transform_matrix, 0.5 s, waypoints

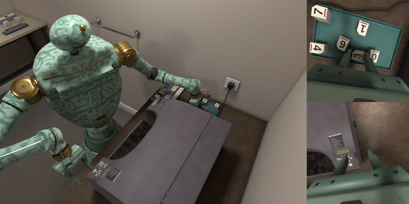R 460 -195 270, 49 19 -85, 36 -93 0, 60. L 364 589 31, 32 12 -94, 36 -93 1, 38. Base. Camera 877 -134 1041, -56 38 -74, 58 81 -2
right matrix: 0.792 0.360 0.493 0.460 0.305 -0.933 0.192 -0.195 0.529 -0.002 -0.849 0.270; gripper: 0.060
left matrix: 0.876 0.361 0.320 0.364 0.342 -0.932 0.118 0.589 0.341 0.006 -0.940 0.031; gripper: 0.038
base: 0.000 0.000 0.000

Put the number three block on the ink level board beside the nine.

left matrix: 0.876 0.357 0.324 0.364 0.338 -0.934 0.116 0.589 0.344 0.009 -0.939 0.045; gripper: 0.000
